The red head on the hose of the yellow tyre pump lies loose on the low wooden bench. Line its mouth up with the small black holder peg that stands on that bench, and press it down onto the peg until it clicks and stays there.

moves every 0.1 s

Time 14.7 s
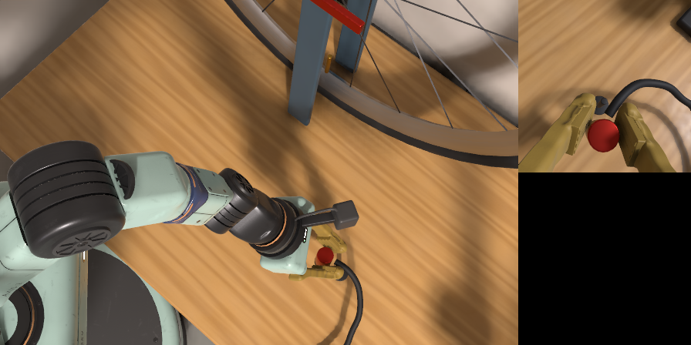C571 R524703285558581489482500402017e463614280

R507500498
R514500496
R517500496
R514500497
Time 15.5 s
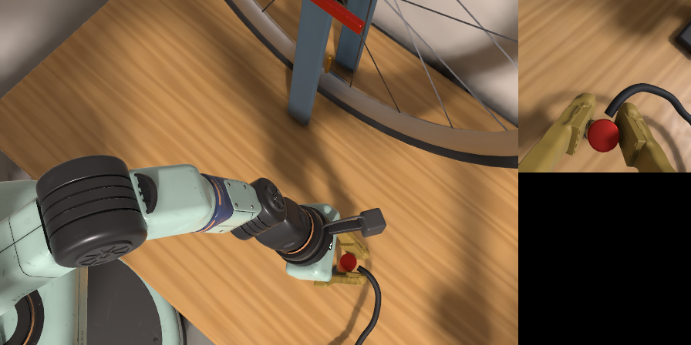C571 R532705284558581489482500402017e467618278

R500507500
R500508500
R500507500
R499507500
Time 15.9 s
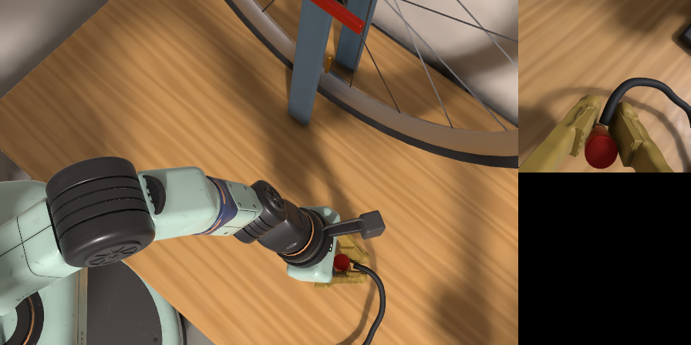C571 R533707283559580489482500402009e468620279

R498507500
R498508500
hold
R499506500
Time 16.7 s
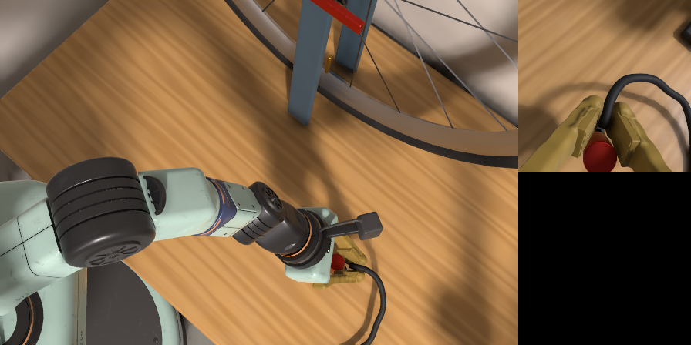C571 R532708283558581489482500402005e468620279

R500500500
R500499500
hold
hold
R500499500
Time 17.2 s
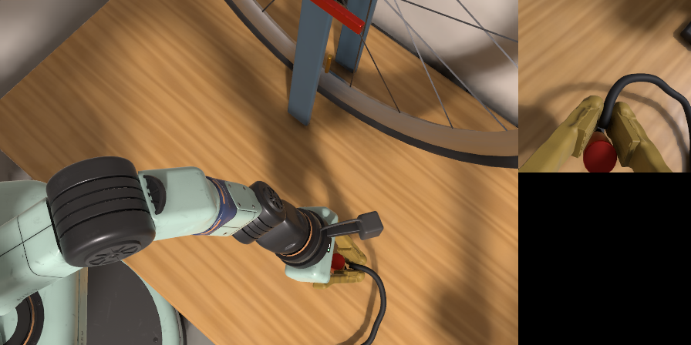C571 R532707284558581489482500402005e468620279

hold
hold
R499496501
R498492504
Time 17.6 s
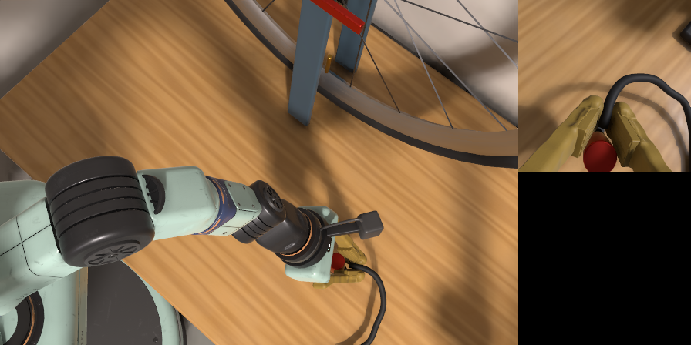C571 R532707284558581489482500402005e468619279

R498492513500500502500
R497497522501500504500
R497505528501500505500
R497511527501500505500
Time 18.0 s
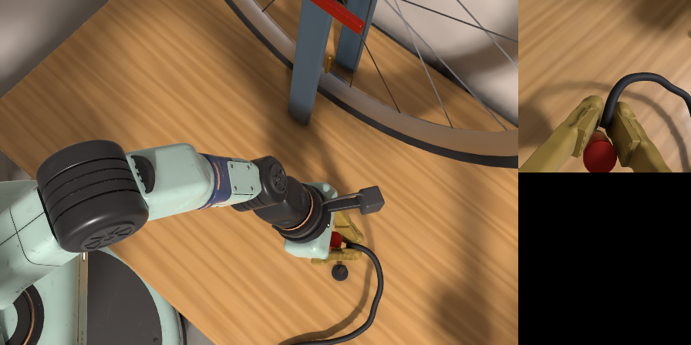C571 R530706292554583489482499402005e466620283

R497519519502499505500
R498524510502499505500
R499523504502500505500
R500519501501500505500
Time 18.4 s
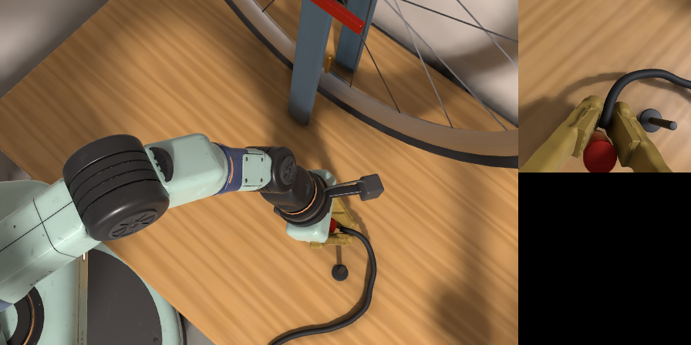C571 R530715297548587491482500402005e469627286

R500514500
R500509500501500501540
R500504500
R500501499
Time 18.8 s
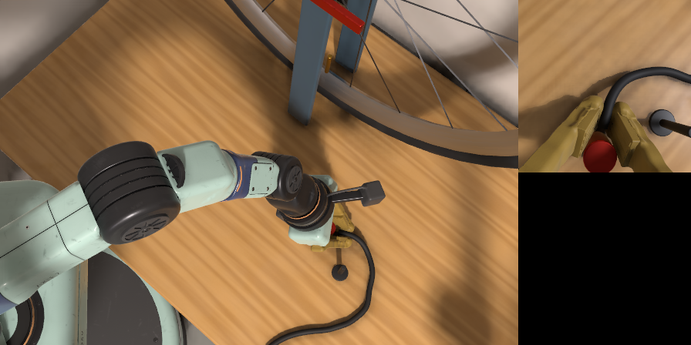C571 R530719298545589492482500402005e471631286

hold
hold
hold
hold
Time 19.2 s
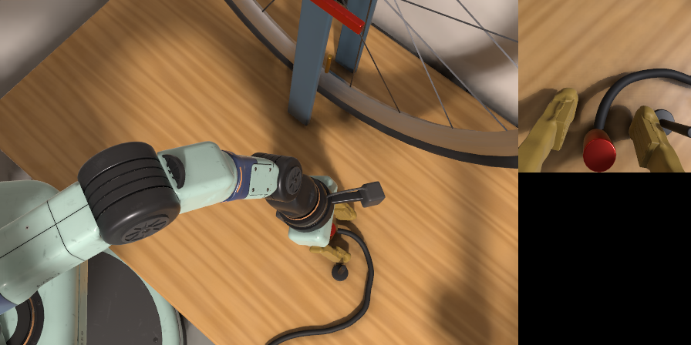C571 R530719297545589492482500402046e471630286

hold
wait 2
R494499501500500505500
R489499501501500510500
R488499502503500513500
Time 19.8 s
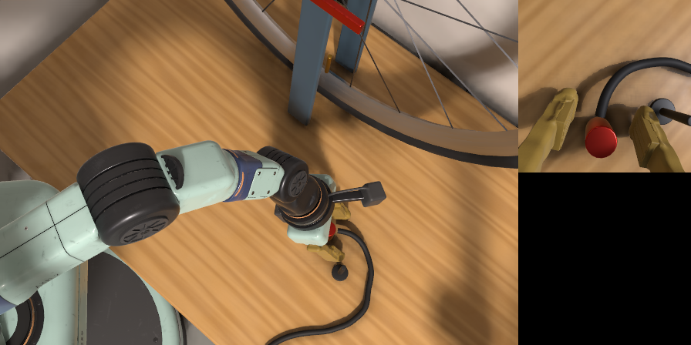C571 R527719298537593493482499402046e471630286

R490499502503500513500
R494500502502499508500
R498500501501500503500
R500500500
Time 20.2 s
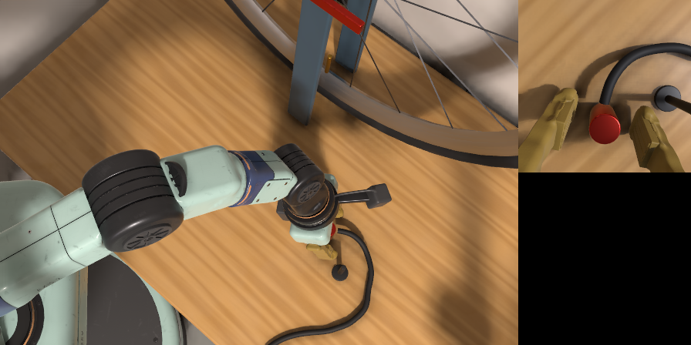C571 R525718298527596495482500402046e472631284

R500500500500500500460
R500500500500500500460
R500500500500500500460
hold
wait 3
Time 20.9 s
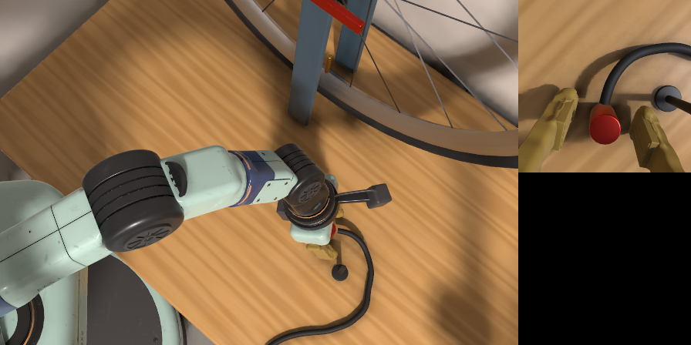C571 R525719298527596495482500402041e472631284

hold
R500500500500500500468
hold
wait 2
R500484499
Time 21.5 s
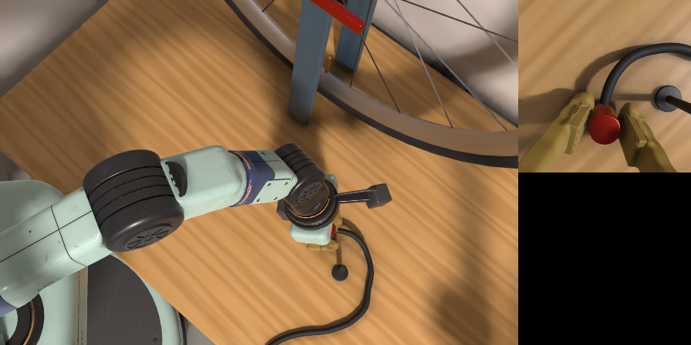C571 R525719298527596495482500402020e472631284

R501468498
R503463488
R506469478
R509482472
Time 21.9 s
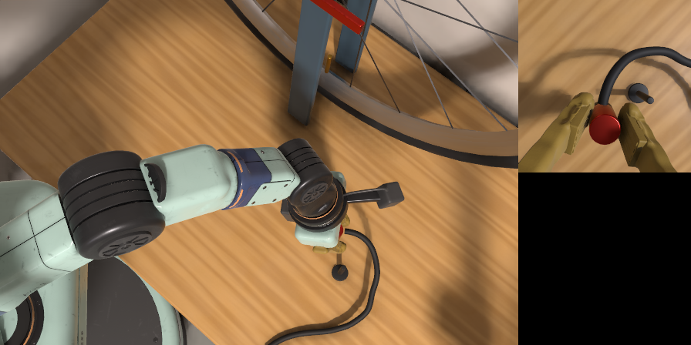C571 R526705294527596496482501402020e469622280

R509494472
R507500479
R504500487
R502500494
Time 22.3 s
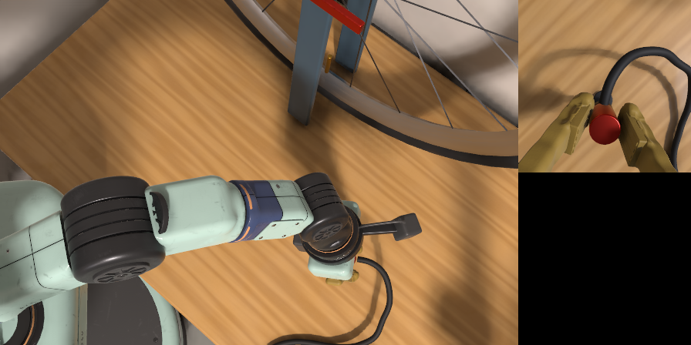C571 R529704285527596495482500402020e470621275

hold
hold
hold
R500505500
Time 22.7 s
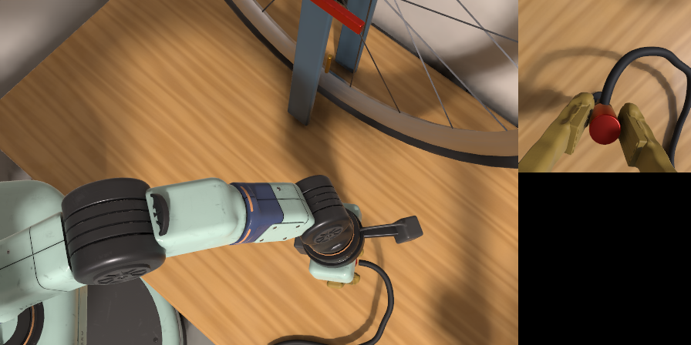C571 R529704284527596495482500402020e470622275

R499509500
R500510500
R500508500
R500507500
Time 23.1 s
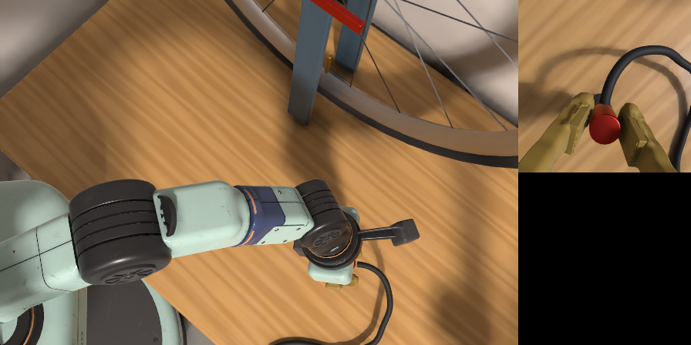C571 R529707284528596495482500402020e471623276

R499507500
R500509500
R500510500
hold
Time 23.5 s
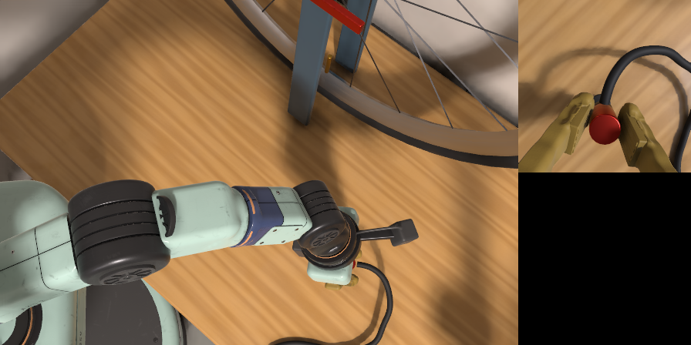C571 R529707284528596495482500402020e472624276

hold
R499505500
R499502500
R499500500
R500498500
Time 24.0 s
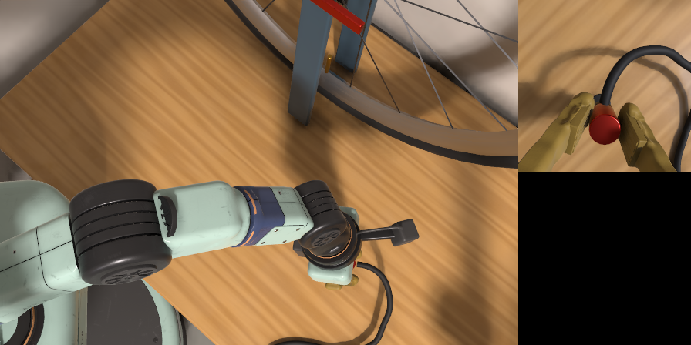C571 R529707284528596495482500402020e471623275

hold
hold
R500498500500500500526
hold
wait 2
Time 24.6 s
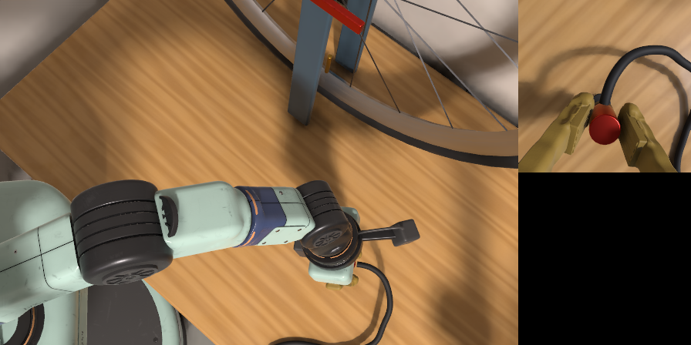C571 R529707284527596495482500402020e471623275

hold
hold
R498498500
R492486501
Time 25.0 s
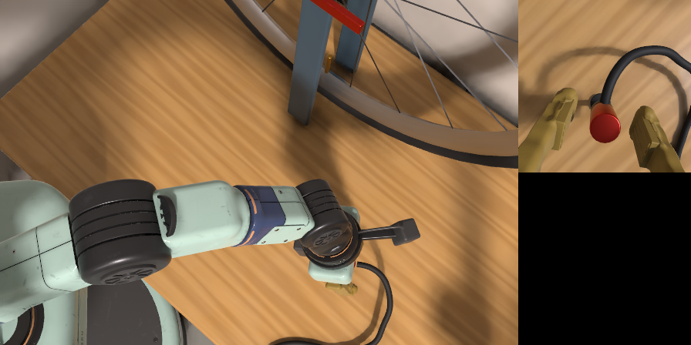C571 R529706284527596495482500402046e471623275

R485472502
R480463503
R479460504
R482466503
